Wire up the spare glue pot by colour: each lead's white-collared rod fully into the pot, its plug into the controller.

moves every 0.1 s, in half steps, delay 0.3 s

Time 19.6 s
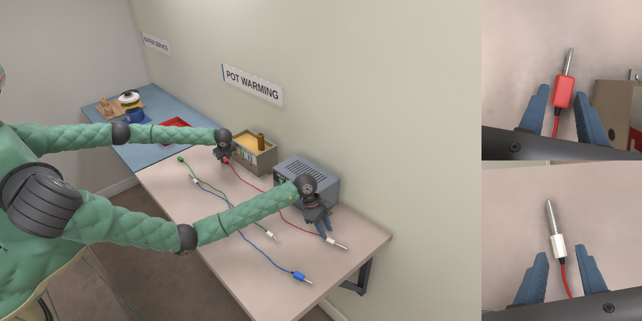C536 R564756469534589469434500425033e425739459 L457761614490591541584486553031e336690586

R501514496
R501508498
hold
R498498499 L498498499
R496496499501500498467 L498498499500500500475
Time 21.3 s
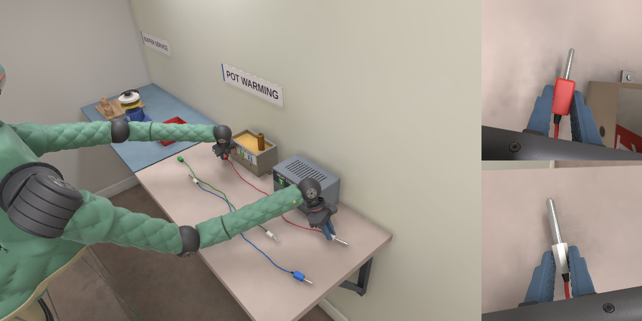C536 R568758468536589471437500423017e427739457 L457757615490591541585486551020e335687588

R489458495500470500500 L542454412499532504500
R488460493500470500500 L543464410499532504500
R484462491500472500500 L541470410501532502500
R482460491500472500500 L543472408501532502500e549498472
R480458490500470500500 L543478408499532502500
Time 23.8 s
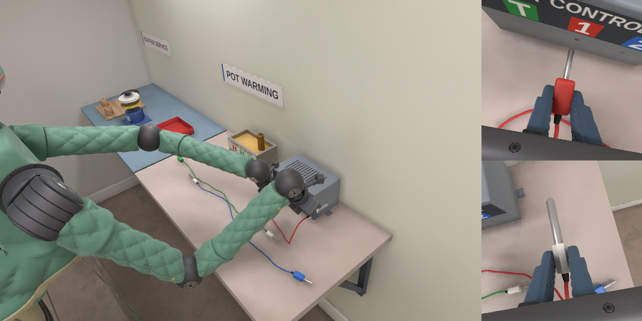C536 R547713456538589527558500419017e432748431 L520746513532591525562500421020e387678549

L496496499
hold
R496494501
hold
R496494501
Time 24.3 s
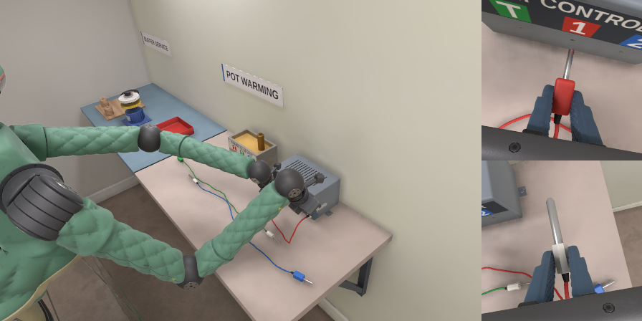C536 R547713456537589528559500420017e432748430 L521747513532592524560500420020e387678548

R495494503 L496494501
hold
hold
R496496499
hold
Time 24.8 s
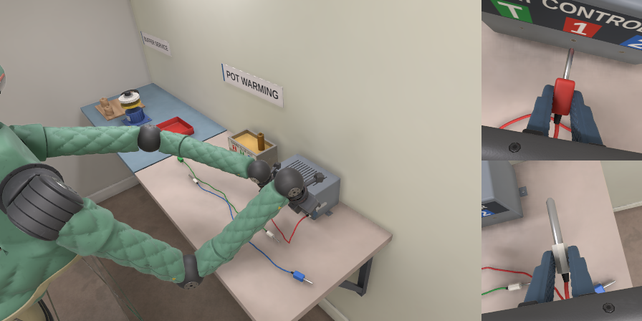C536 R546712457537589527560500420017e433748430 L521747513532592524560500420020e387678548

L500504500
L506516502
L507524504
L507524504
L505516503
L501508502
L501502502
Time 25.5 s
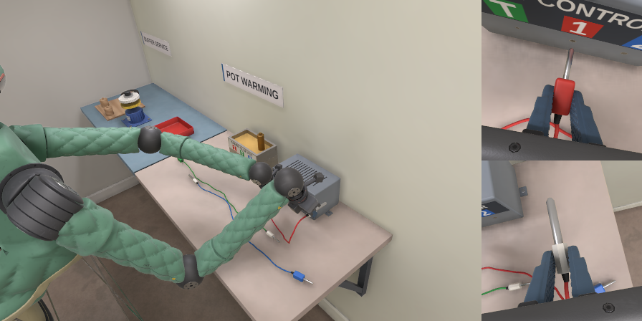C536 R546712457537589527559500420017e432748430 L523750513532592524560500420020e388679546

L503498503
L505496505
L507494506
L507496506
L506496508
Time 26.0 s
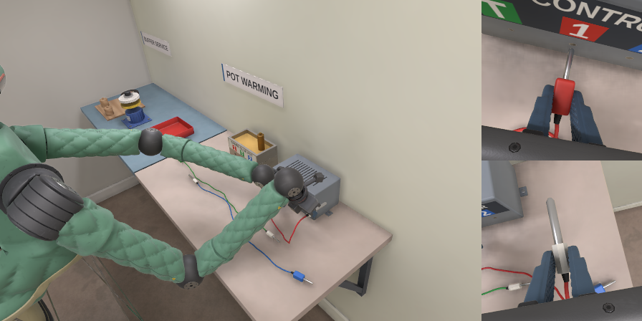C536 R546712457537589527559500420017e432748430 L525753514532592524560500420020e389680544

L504496507
hold
hold
L496494499
hold
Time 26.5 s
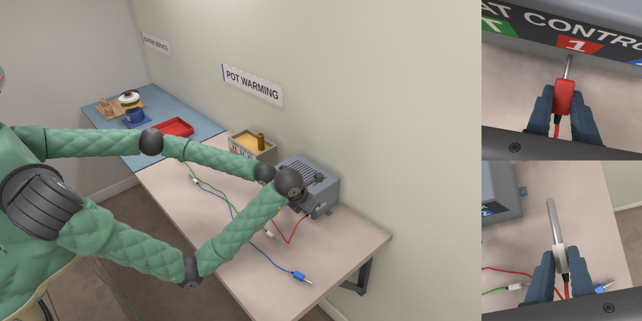C536 R546712457537589527559500420017e432748430 L527753516532592524560500420020e390679542

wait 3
L497494497
hold
hold
L503494503
L510494509
L517494513
L521496516
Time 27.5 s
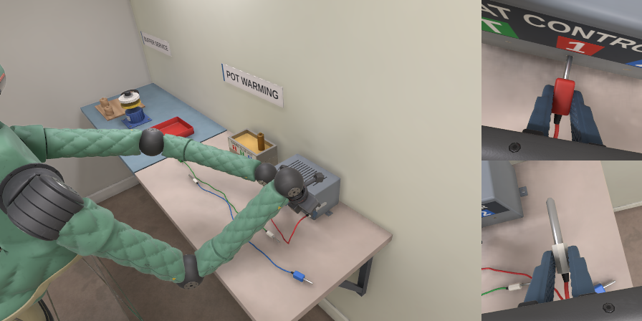C536 R546712457537589527560500420017e432748430 L527753516532592524560500420020e390679542

L524496519
L526496519
L526496519
L521496516
L515494512
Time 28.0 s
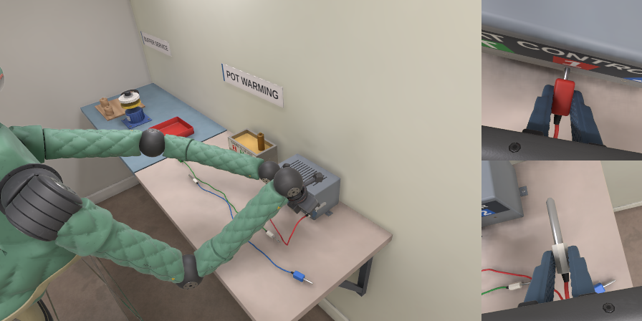C536 R546712456537589528559500420017e432748430 L530753518531592524560501420021e393678538

hold
hold
hold
L502494501
L495494497e501512488
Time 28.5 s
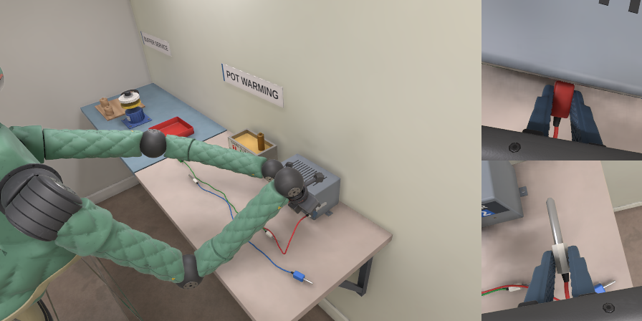C536 R546712457537589527560500420017e433748430 L533753521531592524560501420020e395677536

hold
hold
L495494497
hold
hold
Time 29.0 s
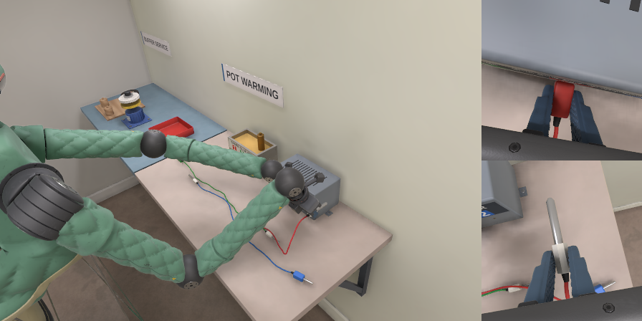C536 R547712457537589527559500420017e432747430 L533753521532592524560500420020e394678537

L495494495500500500513
hold
hold
hold
L492484498500500500513
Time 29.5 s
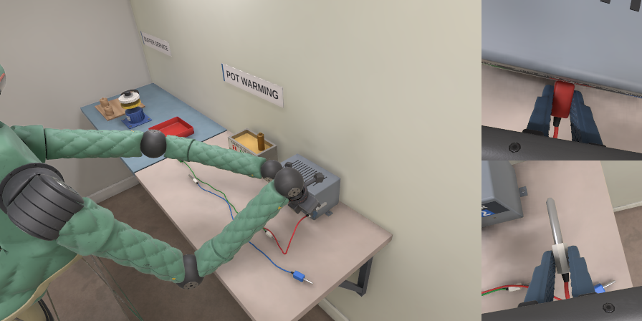C536 R546712457537589527559500420017e432748430 L533753521532592524560500420020e393678537

L484462491
R492496508 L468446497500496500500
R479498525 L443442518500488500500
R464500548 L423452539500482500500
R451502568 L410466557500476500500e449504567
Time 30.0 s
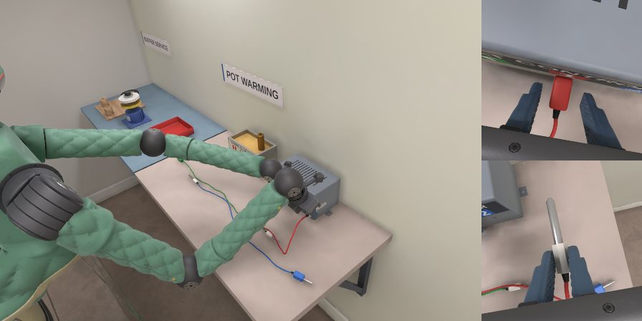C536 R546712457537589528560500420017e432747430 L532750519532592524560500420046e393677539

R441504579 L405478568500472500500e446512562
R438506583 L407484570502470501500e445512558
R436508584 L407488570502470501500e444510555
R436508582 L409492569500470500500e443512551
R436506582502498501500 L409494571500470500500e441510548
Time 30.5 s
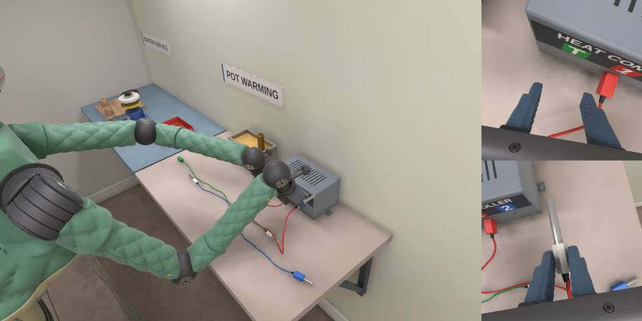C536 R537713471538589527559500420017e424749437 L512739530528591530573500432046e379675560

R434508584 L407496570501470502500e440510546
R431508587 L406494574501470502500e438508545
R431508587 L407496575502470501500e435510543
R433508586 L410498573502470501500e436508539
R434512584 L410498571500472500500e437510535
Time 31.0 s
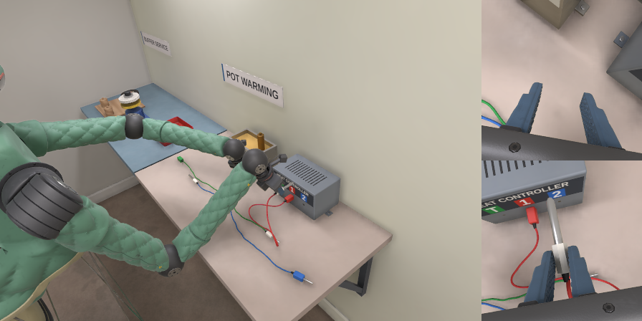C536 R520716494537589528560500420017e410751447 L488738549518591537589501454046e361677577

R433512586e480502505 L409498571500472500500e433510534
R433512586e490504497 L409500571502470501500e432508531
R435512582e494502500 L409502571502470501500e432508529
R434512584e499500502 L410502571501470502500e433506525
R436514584e509498498 L410502571499470502500e434506524
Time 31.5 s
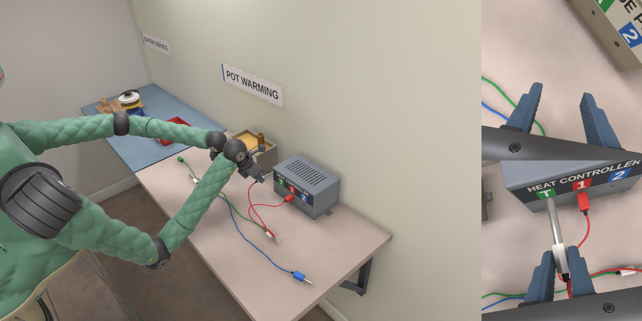C536 R502720518537589528560500420017e397751453 L464738570508591541598501480046e341679589

R438516583e514496502 L413502570500472500500e434506522
R438518583e502492515 L413502570502472501500e433504519
R438518583e513492514 L411504567502472501500e436504516
R438518583e512488518 L413504568502472501500e436502514
R443522580e496486530 L415504568502470501500e439502511
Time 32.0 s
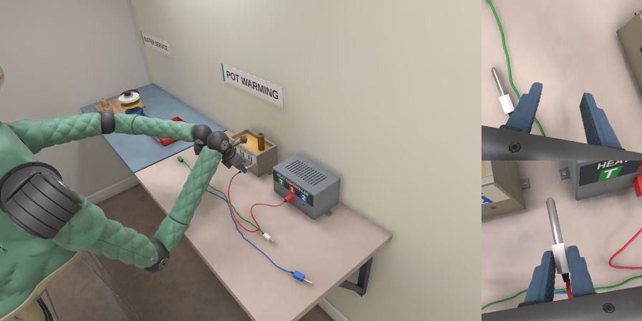C536 R484725542537589528560500420017e396752452 L439739590496591542600501508046e319679598

R442522584e511484528 L413504568502470501500e440502509
R442524584e517482529 L411508567502472501500
R447528581e502478538 L413508568502472501500
R450530584e515476535 L416508566502470501500
R452536585e521474539 L419508561502470501500
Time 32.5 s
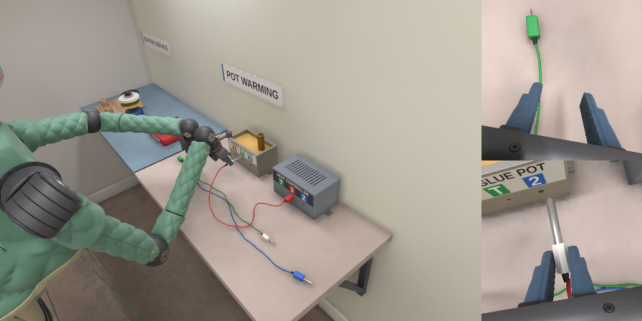C536 R468731566537588528560500420017e396750457 L415741610484590541594501535046e299679602

R462544581e509472544 L433510548500474500500
R469546577e525470540 L448508540500476500500
R485546562e533472532 L462506527502482501500
R501542542e521476529 L475506514502488501500
R506530524 L488502505500494500500
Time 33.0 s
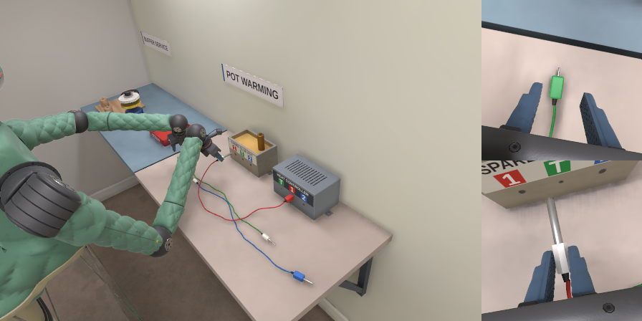C536 R455741590537589528560500420017e398745465 L393744628474590536581500559046e282679604

R507518512 L493498502
R507510504
R504504499
R502500499
hold
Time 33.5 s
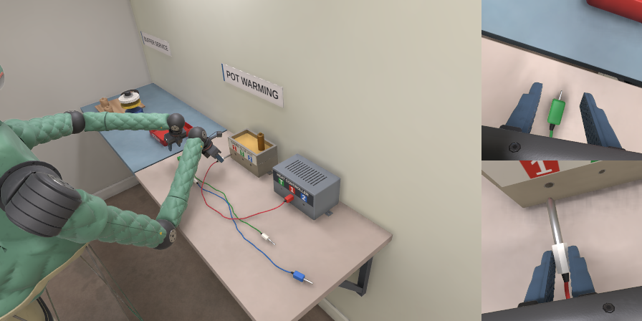C536 R453752602537589528560500420017e402741469 L387746633470590533575500567046e278679604

hold
hold
hold
hold
R502498492 L502498494
R505498491 L503498495
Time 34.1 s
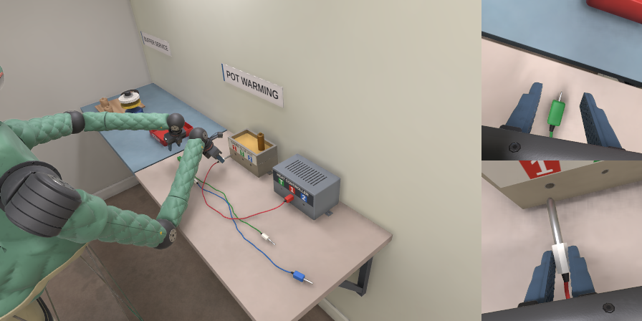C536 R454753602537588528560500420017e402741469 L387746633470590533575500567046e278679604

hold
L501496496
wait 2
R506498502
R511500507
R511500507498500499500
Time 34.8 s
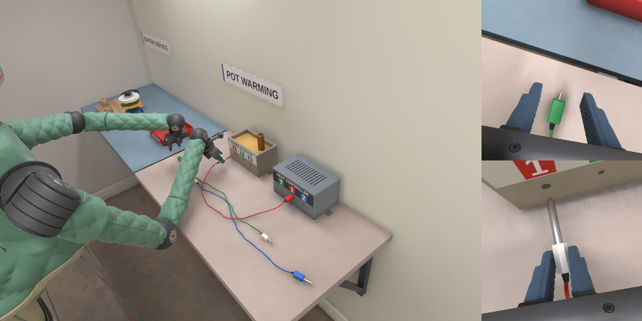C536 R455753602537589528560500420017e402742468 L387747633470590533575500567046e279679604

R511498507
R511496505
R513496506
R516496509
R521494514
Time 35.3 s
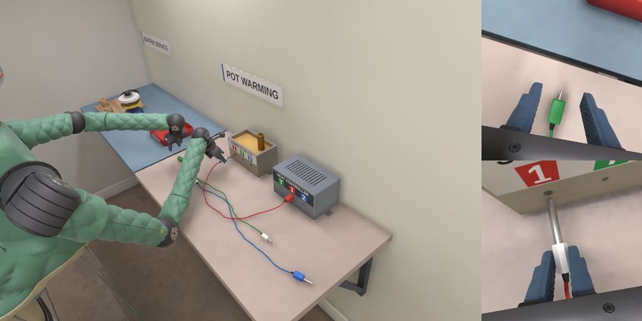C536 R457754604537589527560499420017e403740470 L387747633470590533575500567046e279679604

R524496517
R528496518
R528496518502500501500
R528496518
R529496516
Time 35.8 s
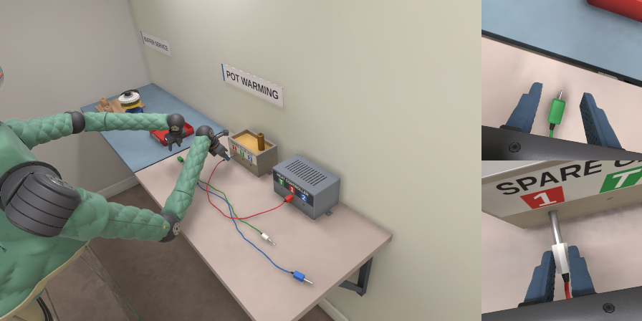C536 R462754608537589527560499420017e406736474 L387747632470590533575500567046e279679604

R524496513
R518496509
R515496506
R511496505
hold
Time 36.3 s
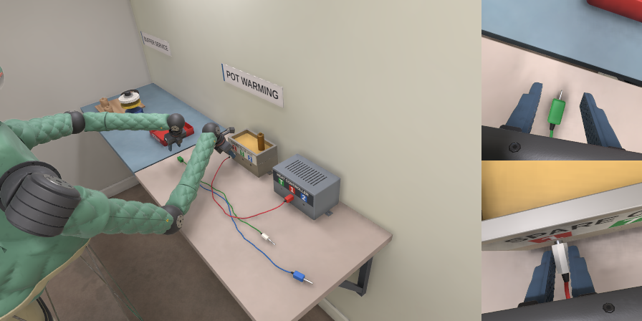C536 R469754613537589527560500420017e410731479 L387747633470590533575500567046e279679604

hold
R504496499
R499496496
R498496493
hold
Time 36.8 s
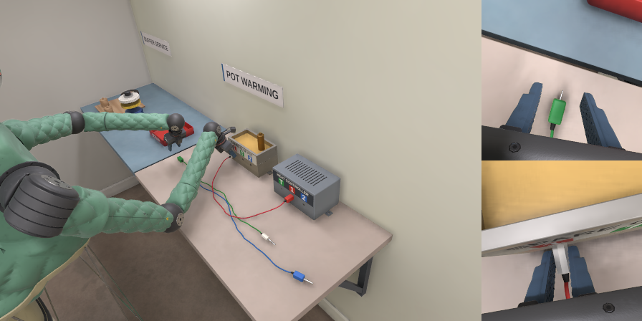C536 R469754613536589527560500420017e411730480 L387746632470590533575500567046e279679604

hold
R497496495501500498516
hold
hold
hold
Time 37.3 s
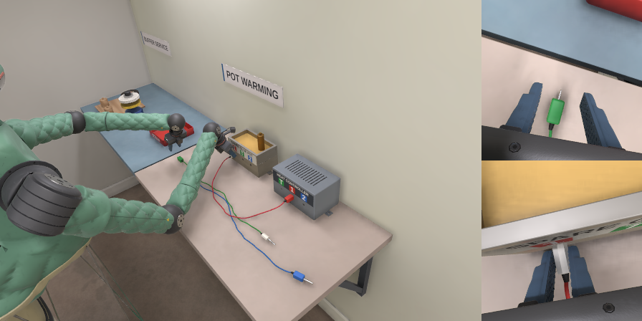C536 R469754613537589528560500420017e410731479 L388747633470590533575500567046e278679604

hold
hold
R499494496500500500513
R490472489 L503498497
R483450477500502500500 L504496493
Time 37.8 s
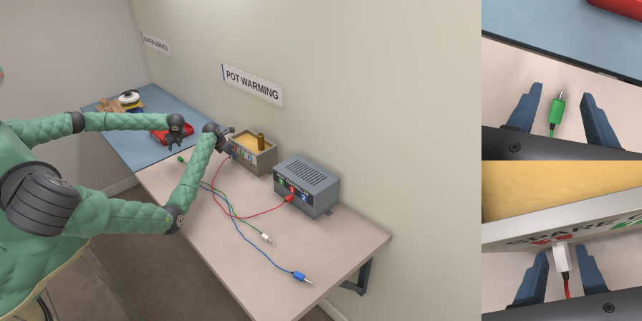C536 R468754612537589528560500420033e410732478 L387746632470590533575500567046e278679604

R486442453500510500500 L506496491
R497450427500520500500 L506496491
R511464406500528500500e500524469 L509498490
R523476392501532502500 L509498490
R530488388499534502500 L511498490
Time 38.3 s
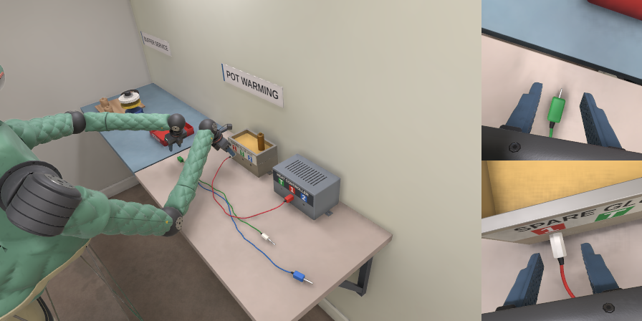C536 R466746607538589526558500418046e408734476 L388747632470590533575500567046e279679604

R532494388499536502500 L509498490
R533496387499538502500 L508500492
R532498388498536501500 L506500491
R532502388498536499500 L508500492502498501500
R535504385500536500500e502520461 L509500490
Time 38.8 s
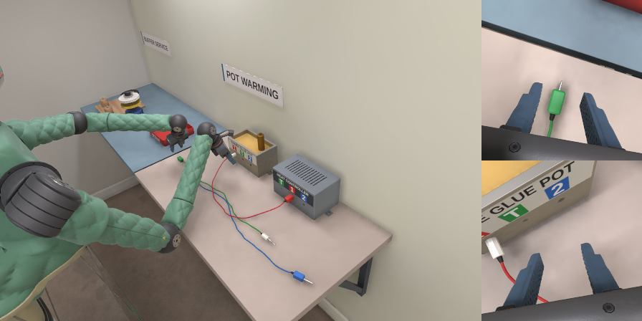C536 R470740583543589517535501406046e406744464 L391747630470590533575500567046e282680603

R535504385499536502500e504518462 L509500488
R534506389499536502500 L509500490
R536508388499536502500 L508500492
R534510389498536501500e478514482 L508500492
R533510391498536499500e464512495 L507502489
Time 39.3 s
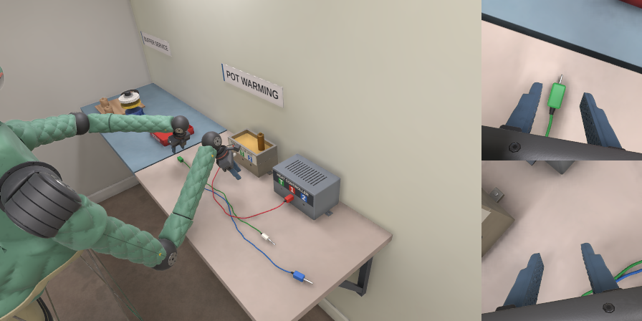C536 R480741550545590501499501400046e404751451 L393748628470589533574500567046e284681603

R533510391500536500500e453508504 L506502491
R533512391499536502500e459504508 L506502491
R532516388498536501500e476504498 L508502492
R533518391498536499500e496508484 L508504492
R535518393500536500500e493504494 L508502492
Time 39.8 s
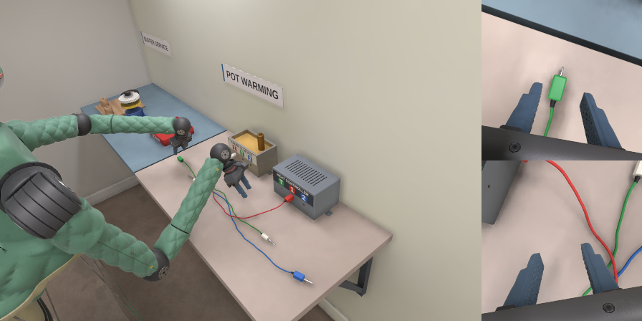C536 R488743524542590488470501405046e395756444 L395749627470589533574500567046e286682602

R527518408499534502500e490500506 L506502491
R518516424499532502500 L503502495
R513512445500526500500 L501502496
R510510463498518499500 L501498496
R506508477498510499500 L501498496
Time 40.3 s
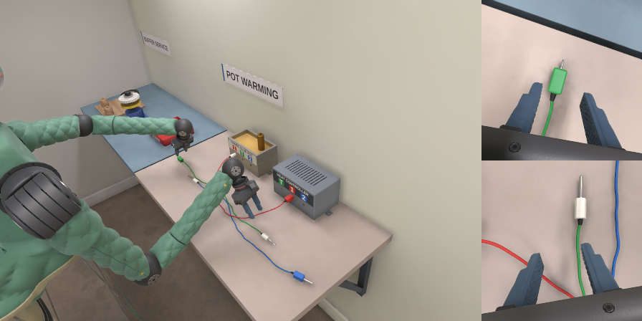C536 R497748494533591474438500422046e389758442 L397751625470589533574500567046e288683602

R504504485500504500500
L501496496
hold
hold
hold
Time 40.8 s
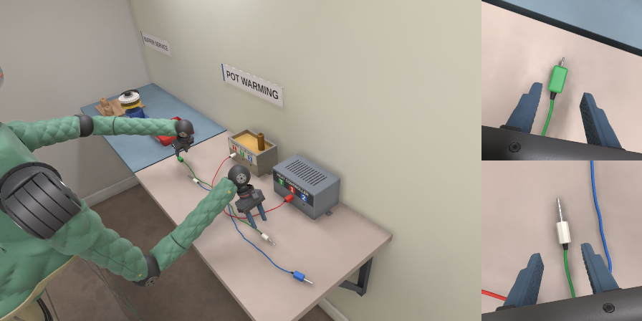C536 R500751484529591469427500432046e388758441 L398752625470589533574500567046e289684602

hold
hold
R501500498
L499496498
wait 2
L501498498
R501500496500502500487 L501500498500500500490
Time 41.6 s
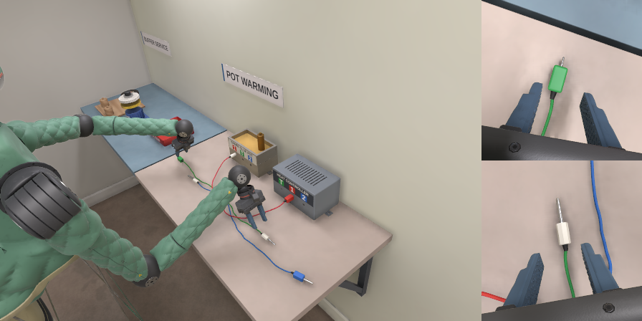C536 R500752484529591469427500432046e388758441 L398752625470589533574500567046e289684602

R506512487 L492512498500502500500
R512526478500504500500 L485526500500506500500
R515538475 L482536506500508500500
R515544475502504501500 L483540508500508500500
R512540480502504501500 L488536507500506500500
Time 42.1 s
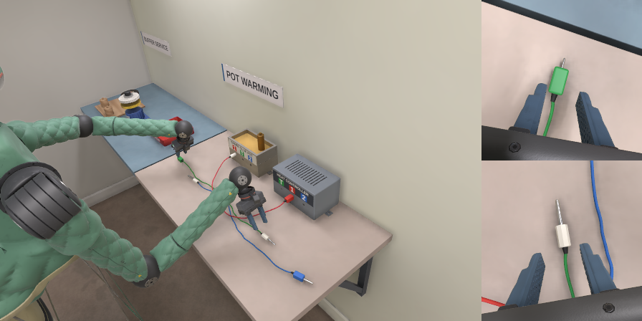C536 R501754483528590468426500433034e388758440 L396754625470589534575500566036e288684602

R508526486500504500500 L492522506500504500500
R505514491 L495512505500504500500
R503508495 L498504501
hold
L501496498
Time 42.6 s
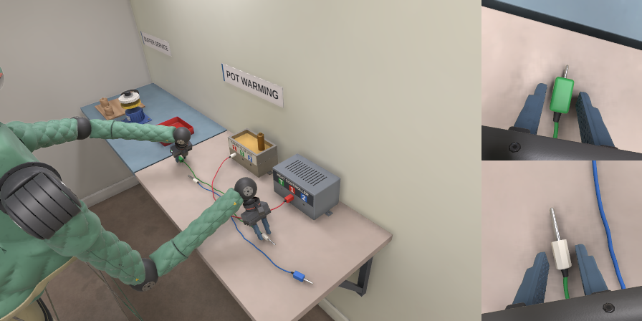C536 R504763479527591468424500436033e387760437 L393763628472589535578500562036e285686601

R501496496500500500467 L499496498500500500464
hold
R499498498
L501496496
hold
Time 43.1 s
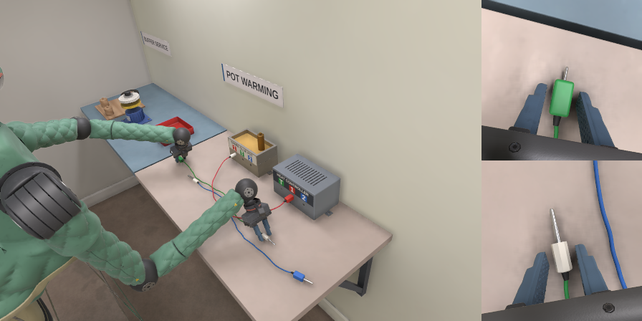C536 R504764478527591467423499436026e387760437 L393764628472589535579501561036e284686601

hold
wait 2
R501476498e519496505 L501474498
R500450500502498501500 L501452498
R495428511502490501500 L501446498500510500500
R484418527500482500500e513484537 L502456499500522500500
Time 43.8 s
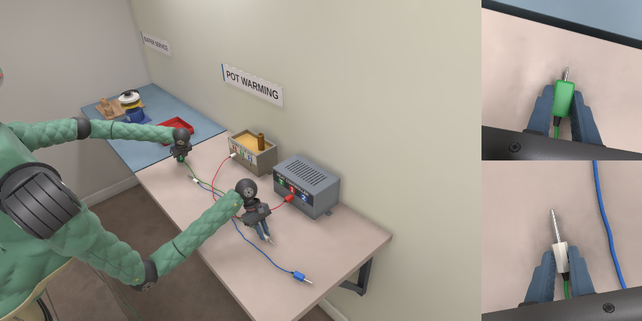C536 R504764478527591467423499436017e387760437 L393764628472589535579501561020e285686601

R473422553500472500500e508484541 L504460501500530500500
R465434576500466500500e521488522 L506458502500534500500
R461450585500466500500e524492513 L510458503500536500500
R459462590500464500500 L514456504500538500500
R458472596500464500500 L514456504500538500500
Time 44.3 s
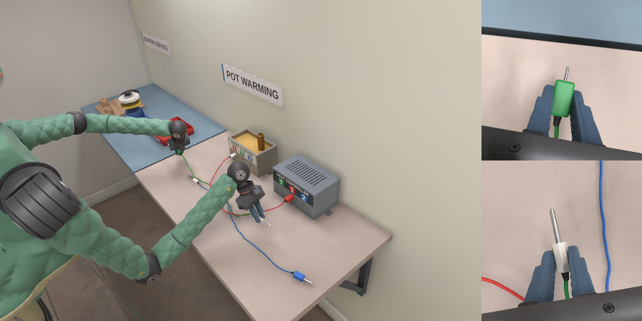C536 R500745488532591473435500424017e390757442 L393752629479590539588500547020e281680603

R455478598502464501500e512488524 L512458503500536500500
R455484600502464501500e518488519 L514456504500538500500
R458490596502464501500e511486528 L513460506500538500500
R456494602502464501500e502484538 L515458504501538498500
R456496602500464500500e509484536 L515458504501536498500
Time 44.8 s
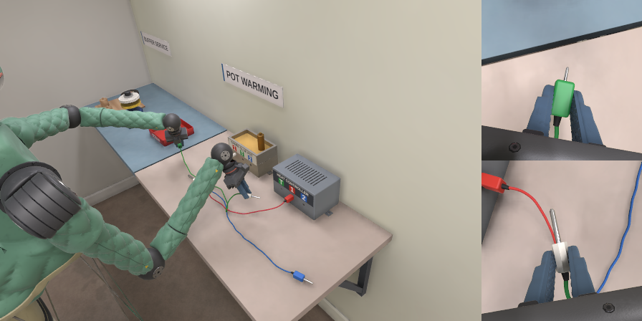C536 R488737514540590484464500407017e392756446 L397741631494590544599500513020e276672606

R458500603500464500500e521482529 L515458506500538500500
R460504601502464501500e519482530 L517458505500538500500
R462510602502464501500e511480536 L520460503500538500500
R462514602501464502500e508478539 L517460505500538500500
R466516603502464501500 L515458506500536500500
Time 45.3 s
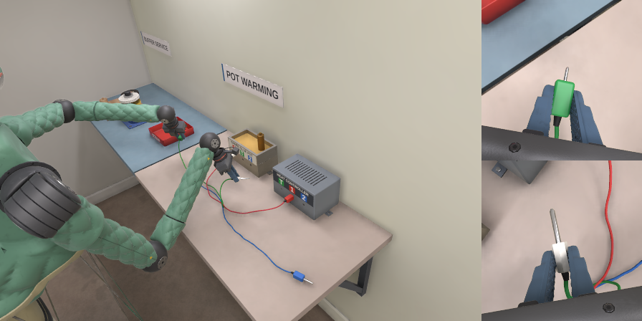C536 R477736543543590498497499400017e394753452 L401731633510589543597500477020e270665608

R468522603502464501500 L515458504500536500500
R473530600502464501500 L516460502500538500500
R482536597502464501500 L516460502500538500500
R493540581502464501500 L512464501500536500500
R502538563502468501500 L510468501501534498500
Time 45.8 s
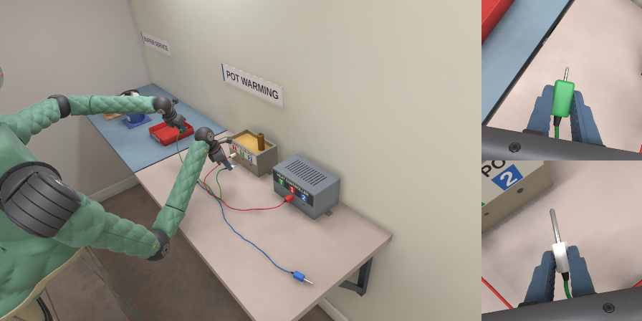C536 R467742571541591512530499405017e396748461 L406721635524590537583500445020e267659609

R508532539502474501500 L509476498501526498500
R511522522502480501500 L505482495500520500500
R510514509502488501500 L503488495500512500500
R506508502 L501492496500506500500
R502502499
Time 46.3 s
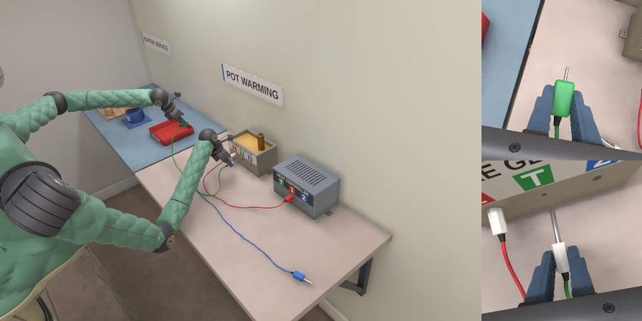C536 R466752590535591523556499417017e400744466 L409713636535589528563500423020e263655609

L499496498
hold
hold
hold
hold
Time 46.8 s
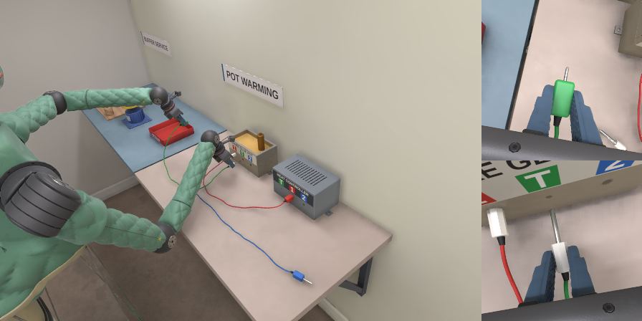C536 R468754591534591525559500419017e402743466 L409712636536589527560500420020e263654609

R501496496500498500500
L502496494
hold
hold
hold
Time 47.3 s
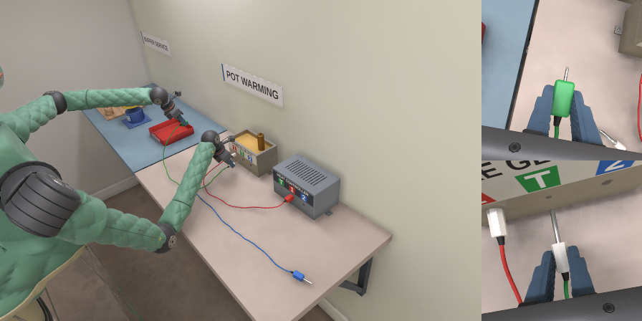C536 R468754591534591525560500420017e402743466 L409713636536589527560500420020e263654609

R504496501
R507496504
R509496505
R509496505
R511496505
R513496506
